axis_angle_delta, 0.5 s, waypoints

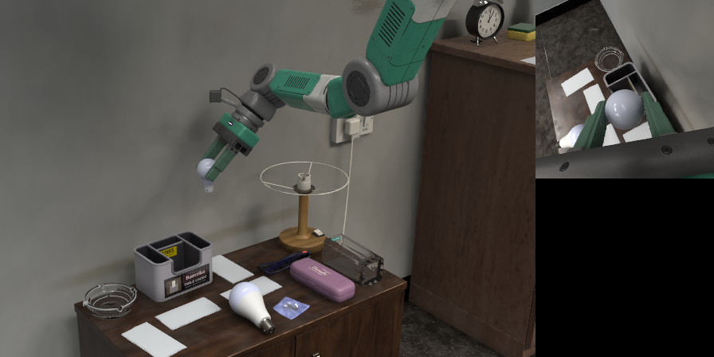R 534 80 669, 15 65 -75, 97 -22 0, 45. Base. Camera -743 897 1269, 74 -56 -38, -60 -80 1

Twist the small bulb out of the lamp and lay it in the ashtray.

position: 0.0 -0.1 0.0; gripper: 3.5
base: 0.0 7.6 -0.1
